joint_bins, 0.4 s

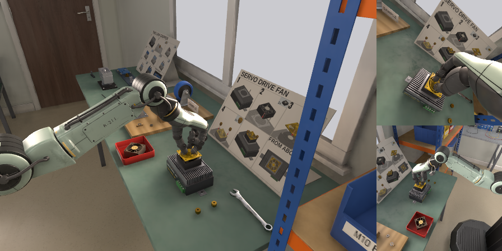R joints 7 7 104 -2 -74 4, 620 -48 119, -1 1 -100, 98 -18 -1, 5, tips 19 45 149, 30 67 150, 7 70 150, -13 52 67. Torso joints 730. Camera 185 -560 592, 56 66 -50, 76 -65 0

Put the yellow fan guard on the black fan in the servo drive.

128 127 124 128 133 128 0 128 128 128 128 128 128 128 128 128 128 128 128 128
